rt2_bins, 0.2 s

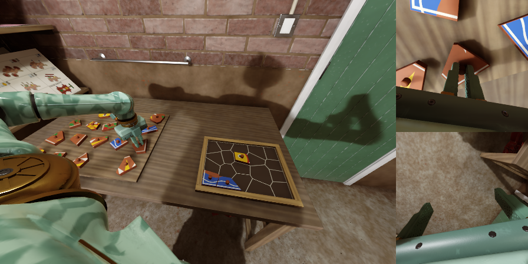R 402 -364 1000, 1 1 -100, 42 91 1, 110. L 344 520 841, 1 -1 -100, 100 -5 1, 12. Base. Head 37 42. Camera 172 50 1287, 60 45 -67, 60 -80 0

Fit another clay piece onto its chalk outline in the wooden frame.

0 128 128 128 128 128 128 0 128 128 130 128 128 128 254 128 128 128 128 128
